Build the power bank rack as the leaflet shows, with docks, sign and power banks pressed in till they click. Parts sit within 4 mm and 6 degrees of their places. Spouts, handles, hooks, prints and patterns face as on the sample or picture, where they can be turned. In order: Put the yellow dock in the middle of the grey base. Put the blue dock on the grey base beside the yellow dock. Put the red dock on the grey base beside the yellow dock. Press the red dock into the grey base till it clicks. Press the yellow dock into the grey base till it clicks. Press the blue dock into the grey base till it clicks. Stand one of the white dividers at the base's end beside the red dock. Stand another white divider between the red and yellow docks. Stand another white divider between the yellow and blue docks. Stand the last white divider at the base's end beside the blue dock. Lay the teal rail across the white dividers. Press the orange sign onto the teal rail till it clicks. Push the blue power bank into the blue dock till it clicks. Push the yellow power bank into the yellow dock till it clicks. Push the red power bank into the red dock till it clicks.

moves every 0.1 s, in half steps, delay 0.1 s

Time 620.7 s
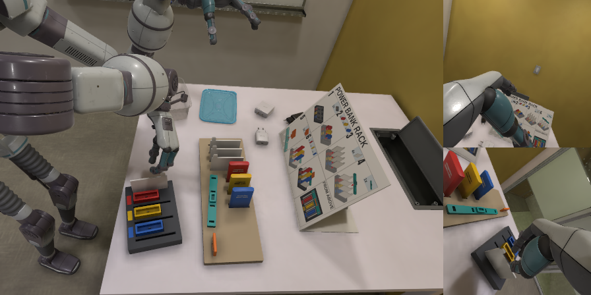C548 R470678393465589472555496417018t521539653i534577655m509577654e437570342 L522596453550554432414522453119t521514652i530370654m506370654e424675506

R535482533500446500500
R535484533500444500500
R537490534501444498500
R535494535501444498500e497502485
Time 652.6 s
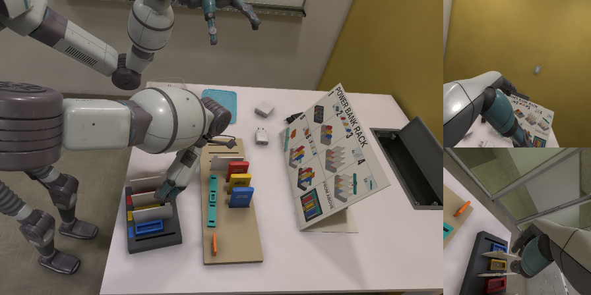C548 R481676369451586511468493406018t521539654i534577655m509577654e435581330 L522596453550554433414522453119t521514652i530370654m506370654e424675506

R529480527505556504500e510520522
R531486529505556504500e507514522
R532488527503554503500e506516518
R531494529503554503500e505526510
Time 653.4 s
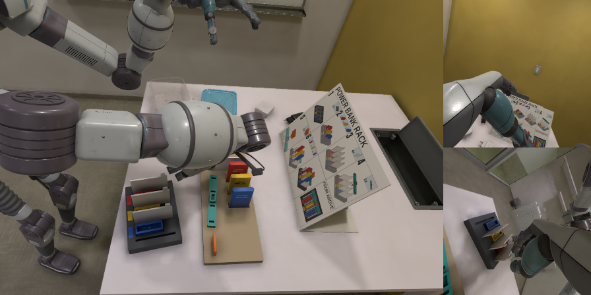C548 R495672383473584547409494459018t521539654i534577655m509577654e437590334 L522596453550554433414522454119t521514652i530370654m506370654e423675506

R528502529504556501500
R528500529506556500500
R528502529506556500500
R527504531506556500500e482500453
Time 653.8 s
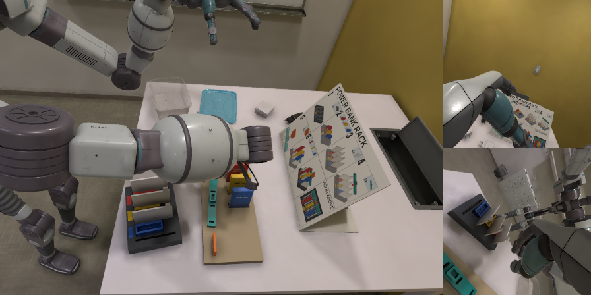C548 R502672390494582556400494498018t521539654i534577655m509577654e435593328 L522596453550554432414522454119t521514652i530370654m506370654e423675506

R525504532505556497500
R525504532505556497500
R525502532505556497500
R525508532505556497500
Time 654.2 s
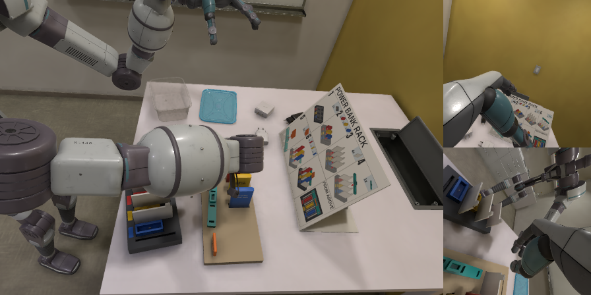C548 R509673397518581556408495538018t521539654i534577655m509577654e430592317 L522596453550554432414522454119t521514652i530370654m506370654e424675506

R525510535504556495500
R525514535503556497500
R526516538504554495500
R526520538502554494500e485490477
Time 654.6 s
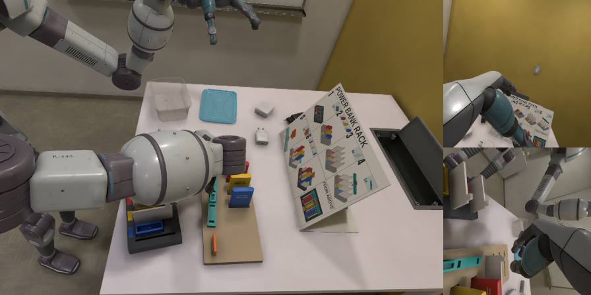C548 R516675404541580545431495572018t521539654i534577655m509577654e426592310 L522596453550554432414522454119t521514652i530370654m506370654e424675506

R526524538502556494500e492486488
R527528539502556494500
R526536538501556496500
R526536538500552494500
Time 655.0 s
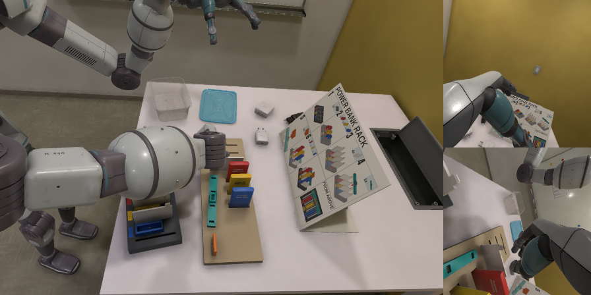C548 R523682411557578525465495594018t521539654i534577655m509577654e427589310 L522596453550554433414522454119t521514652i530370654m506370654e423675506

R523532535500546494500
R513536524501532496500
R507534514501518496500
R502522504
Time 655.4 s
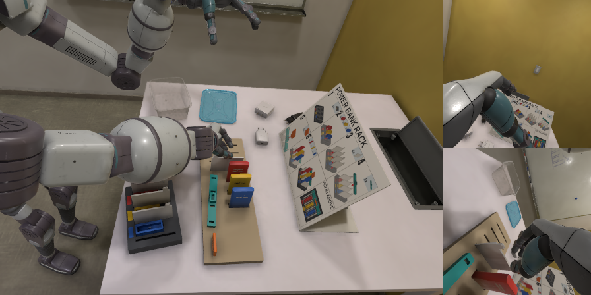C548 R527689415563577510489495599018t521539654i534577655m509577654e430586317 L522596453550554432414522453119t521514652i530370654m506370654e423675506

hold
hold
hold
hold
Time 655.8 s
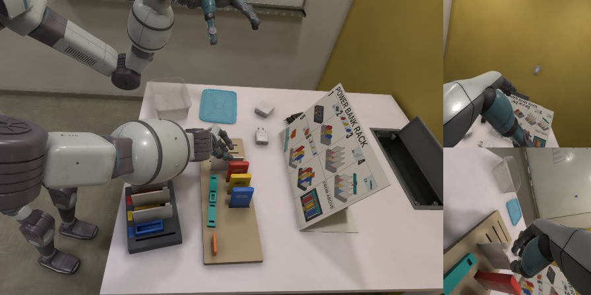C548 R527689415564576510490496599018t521539654i534577655m509577654e430587317 L522596453550554432414522454119t521514652i530370654m506370654e423675506

hold
R498520499
R497540497
R497550497
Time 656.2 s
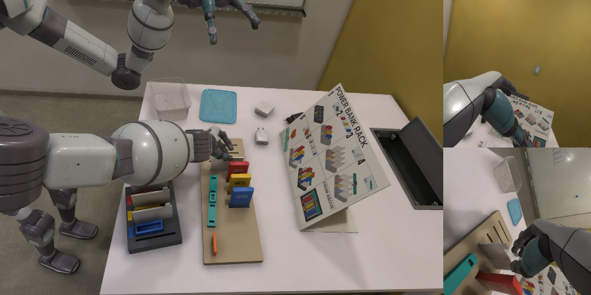C548 R526694415564577510490496599018t521539654i534577655m509577654e430590317 L522596453550554432414522454119t521514652i530370654m506370654e423675506

R501538498
R502522501
R500510500
R500500500
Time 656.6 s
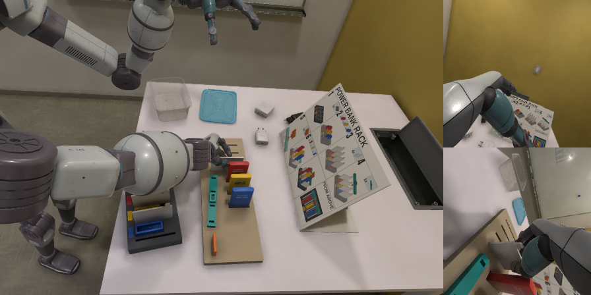C548 R526699415564576510490496599018t521539654i534577655m509577654e430596318 L522596453550554432414522454119t521514652i530370654m506370654e423675506

hold
hold
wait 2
R498500499
hold
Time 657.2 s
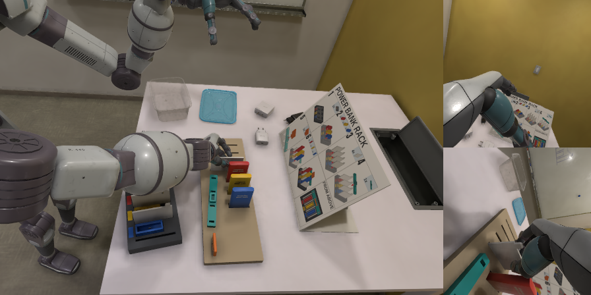C548 R526699415564576510490496599018t521539654i534577655m509577654e430595317 L522596453550554432414522454119t521514652i530370654m506370654e423675506

hold
hold
Rt500505500i500495500m500497501
Rt500506500i500494500m500496501
Rt500506500i500494500m500495500
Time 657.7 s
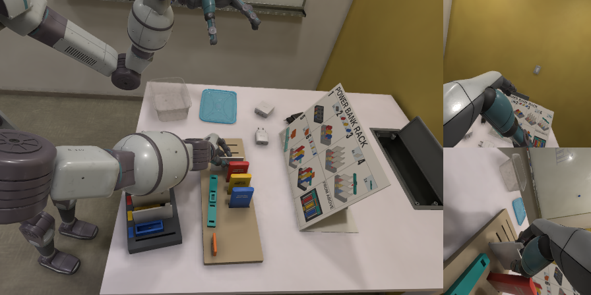C548 R526699415564576510490496599012t521542654i534573655m509575655e430595317 L522596453550554432414522454119t521514652i530370654m506370654e423675506

Rt500506500i500493500m500494500
Rt500506500i500494500m500494500
Rt500506500m500494500
Rt501506498i499495498m499497498
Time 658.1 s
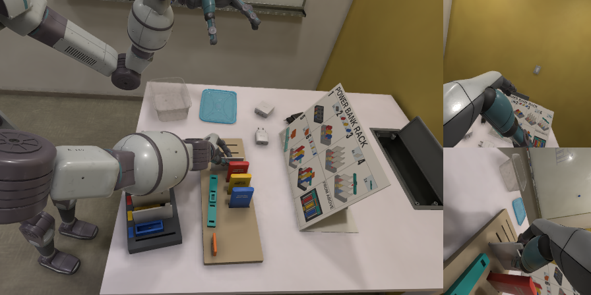C548 R526699415564576510490496599002t521546655i534569656m510569656e430595317 L522596453550554432414522454119t521514652i530370654m506370654e423675506

Rt502517493i498491496m499493496
Rt503527488i497486494m498489493
Rt504529488i496485494m499488494
Rm499488494
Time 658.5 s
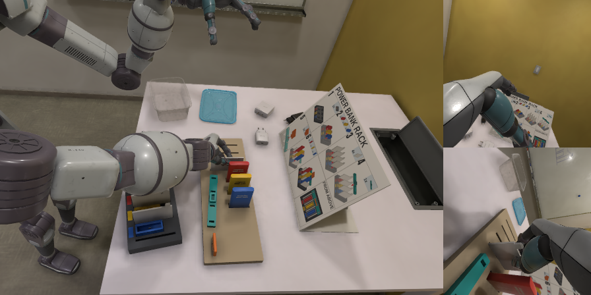C548 R526699415564576510490496599000t521548653i534568655m509568654e430595317 L522596453550554432414522454119t521514652i530370654m506370654e423675506

hold
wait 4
R500486500
R500464500
R498434496500504500500
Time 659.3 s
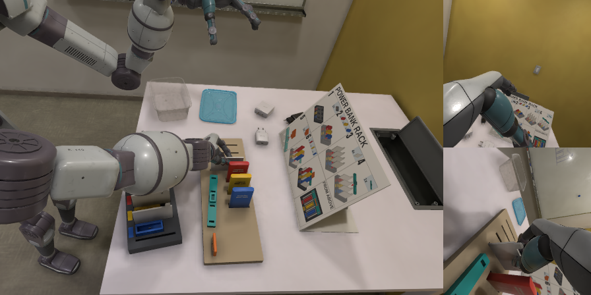C548 R526697415564576510490496599000t521548653i533568655m510568654e430592317 L522596453550554432414522454119t521514652i530370654m506370654e423675506

R491412492499510502500
R486402485497522500500
R478406479497532500500
R474414472496542502500e482340545
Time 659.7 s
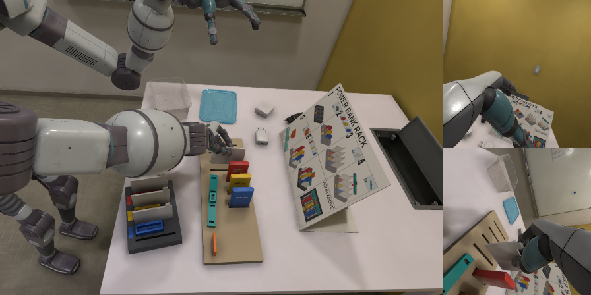C548 R524679412565576502501496600000t521548653i533568655m510568654e428566319 L522596453550554432414522454119t521514652i530370654m506370654e423675506

R472410465494548500500e473340556
R470412458492554501500e466354558
R471416457493556499500e464380551 Le498498499
R468434457493558502500e469414537
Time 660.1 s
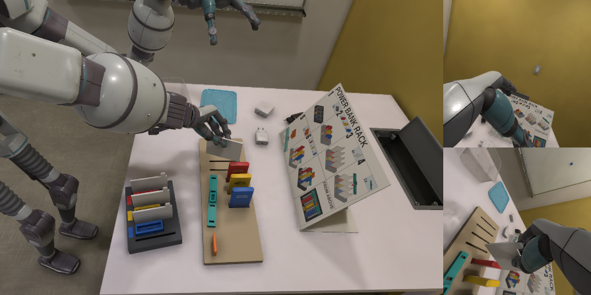C548 R518660404561576477536499593000t521548653i533568655m510568654e422537329 L522596453550554432414522454119t521514652i530370654m506370654e424675506

R467456456493558502500e480454514
R468474457495558503500e494494495
R473488458495558503500e507528477
R473496458493558505500e516550469
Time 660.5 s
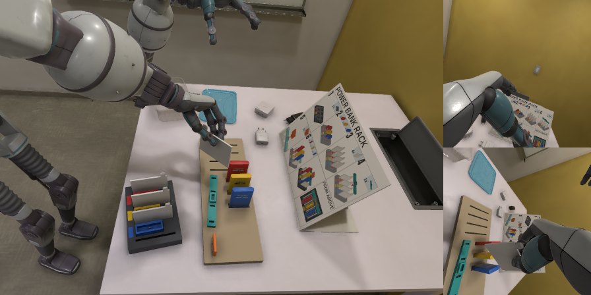C548 R511650393545575452571503571000t521548653i533568655m510568654e420534327 L522596453550554432414522454119t521514652i530370654m506370654e424675506

R473498458493558505500e522568468
R474500457495558503500e521558484
R474502457495558503500
R474504457496556505500
